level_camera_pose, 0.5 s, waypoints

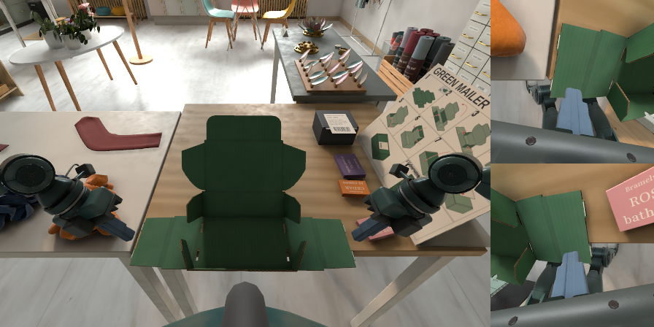R 242 461 272, -46 89 -1, 89 46 3, 0. L -251 459 272, 46 89 1, 89 -46 -2, 0. Base. Head 0 43. Camera 527, 0 68 73, 100 0 0
R561615318454589499589546503000 L437615318546589501589454498000 B500500500 E500500

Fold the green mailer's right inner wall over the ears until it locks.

R569625311454589499589546502000 L429625312546589500589454498000 E502500
